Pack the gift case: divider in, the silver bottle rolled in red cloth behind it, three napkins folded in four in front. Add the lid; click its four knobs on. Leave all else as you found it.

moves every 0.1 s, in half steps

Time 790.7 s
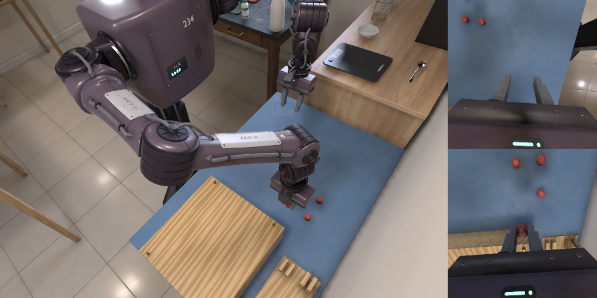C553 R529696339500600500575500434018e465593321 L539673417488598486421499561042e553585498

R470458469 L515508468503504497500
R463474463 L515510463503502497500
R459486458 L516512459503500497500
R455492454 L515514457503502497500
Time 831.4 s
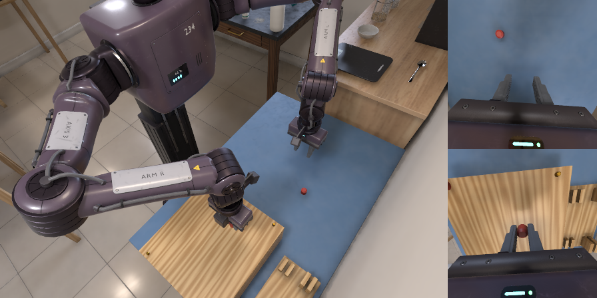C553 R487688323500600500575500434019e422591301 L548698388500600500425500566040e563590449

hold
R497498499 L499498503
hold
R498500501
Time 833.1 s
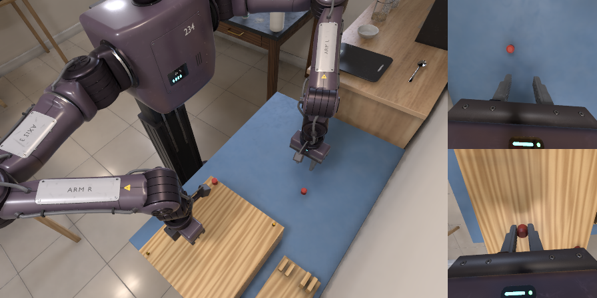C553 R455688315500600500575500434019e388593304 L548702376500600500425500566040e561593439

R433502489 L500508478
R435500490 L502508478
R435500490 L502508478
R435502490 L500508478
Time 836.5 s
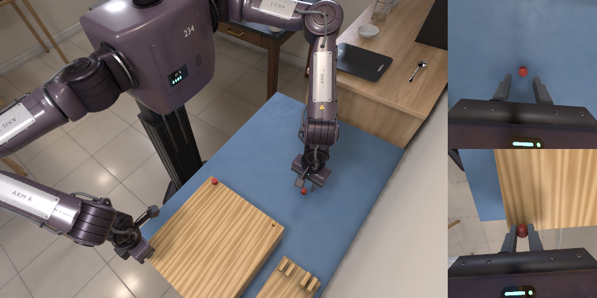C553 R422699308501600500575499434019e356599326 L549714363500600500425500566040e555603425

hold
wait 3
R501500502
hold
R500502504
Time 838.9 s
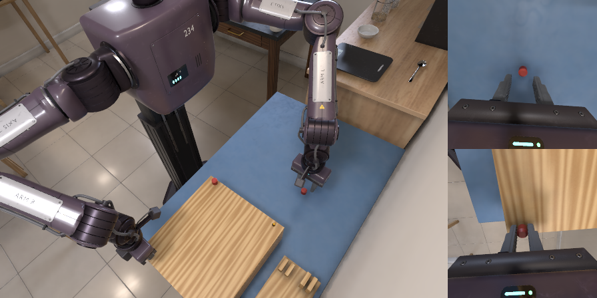C553 R422702308501600500575499434019e357599325 L549714363500600500425500566040e555603425

R499510503
R499512503
R499514503
hold
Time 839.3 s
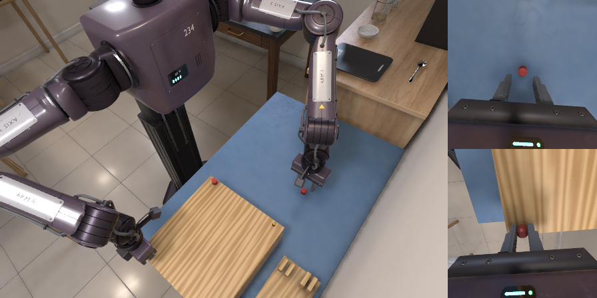C553 R422703308501600499575499434019e358599325 L549714364500600500425500566040e555603424

R499514503
hold
R499512503
R499514503
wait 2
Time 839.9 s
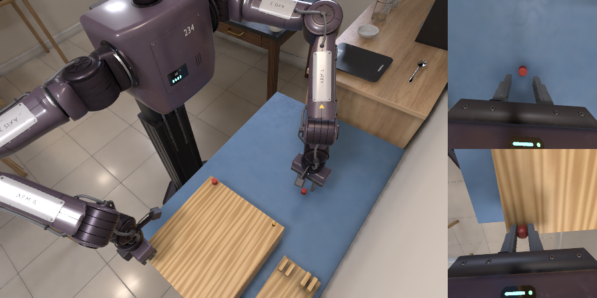C553 R422703308500600500575500434019e358599324 L549714364500600500425500566040e555603424

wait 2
R500502500
R499502503
R501498502
R499492503
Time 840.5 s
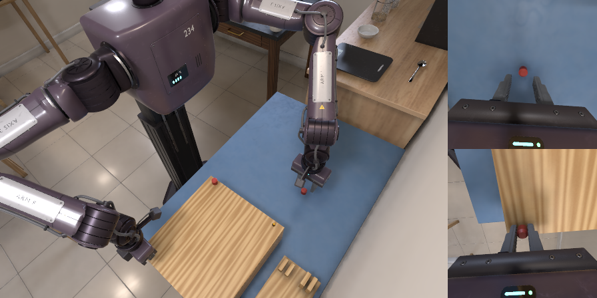C553 R422703308500600500575500434019e358599325 L549715363500600500425500566040e555603424

hold
hold
hold
hold
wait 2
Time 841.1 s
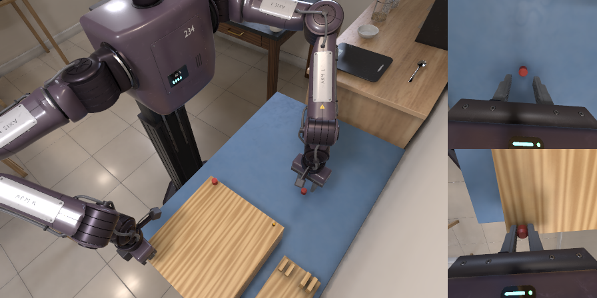C553 R422703308500600500575500434019e358599325 L549714363500600500425500566040e555603425

hold
R499498503
hold
hold
hold
R499498503
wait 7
R499498503500500500526
hold
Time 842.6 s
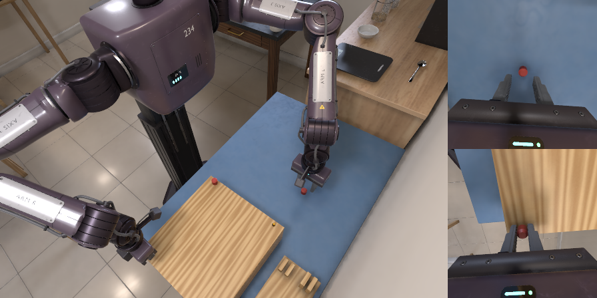C553 R422703308500600500575500434019e358599325 L549714363500600500425500566040e555603425

hold
hold
hold
hold
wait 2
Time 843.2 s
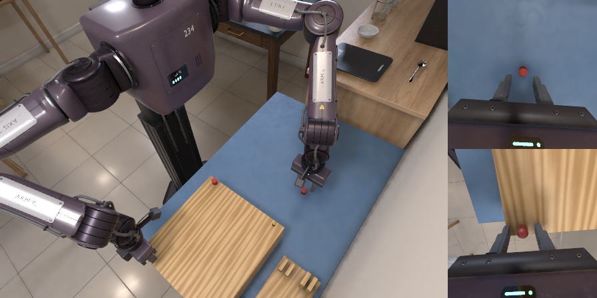C553 R422703308500600500575500434045e358599325 L549714363500600500425500566040e555603425

R501490502 L499502503
R501478502500500500503 L499506503500500500497
R501468502 L499510503
R499464503500500500506 L499514503
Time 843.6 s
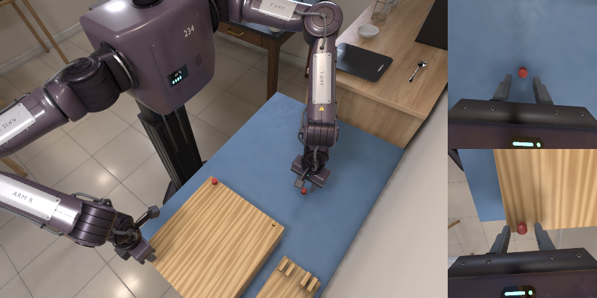C553 R422699308500600500575500434045e357599326 L548716363500600501425500566037e554604424

R498462501 L501516502498500501497
R494460496500502500512 L499516503
R489462489 L500514504
R485466485500500500505 L499510503
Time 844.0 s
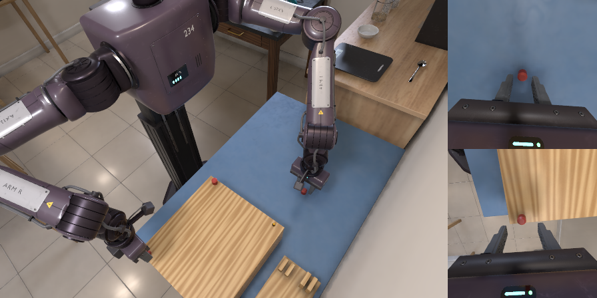C553 R421690307501600500575499434057e354599330 L548720364500600500425500566034e554606424

R483468481e495490504 L501508502
R483468479501500502506e499484498 L501508502
R481470480e497484499 L499508503
R483468479500500500505e495488504 L499508503
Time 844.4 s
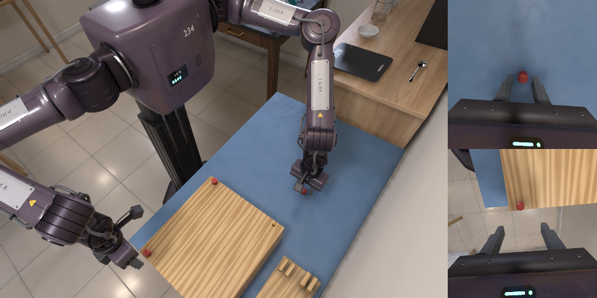C553 R417684302500600500575500434068e352597332 L548722363500600500425500566034e553607423

R481468480e497486503 L500508504e496502495
R481468480498500501505e499484503 L500508504e496508495
R481470480e499486503 L501506502
R483472481e500488500 L501506502
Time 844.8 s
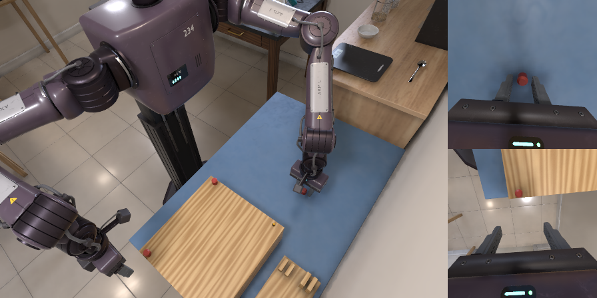C553 R413677296500600500575500434078e351593334 L549724363500600500425500566034e553609423

R488480487e502490499 L499504503
R492486492e503488497 L499502503
Re506496493
R500496500500500500503
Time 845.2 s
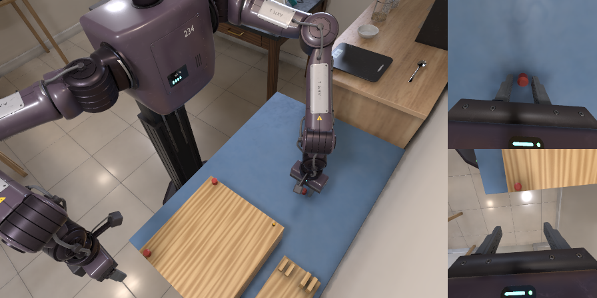C553 R411674294500600500575500434078e351591334 L549724363500600500425500566034e553609423

L499502503
R500498504
hold
hold
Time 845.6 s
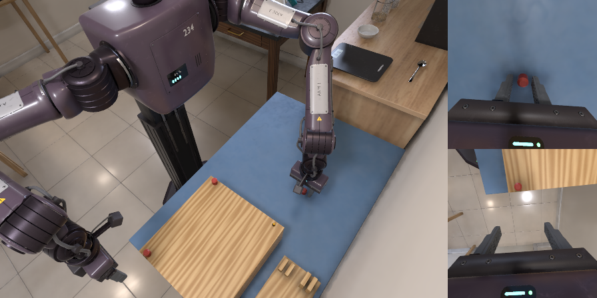C553 R411674294500600500575500434081e351591334 L549725363500600500425500566034e552609422

hold
hold
hold
L499498503500500500466
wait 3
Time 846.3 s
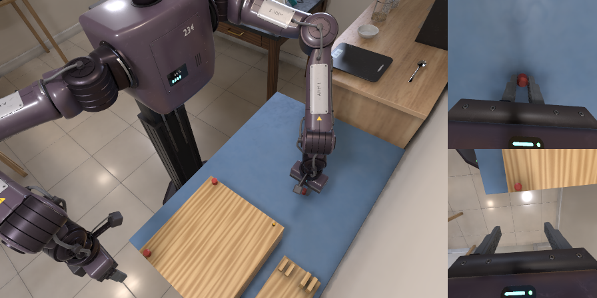C553 R411674294500600500575500434081e351591334 L548725363500600500425500566019e552609422

hold
hold
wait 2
L499490503
L499480503
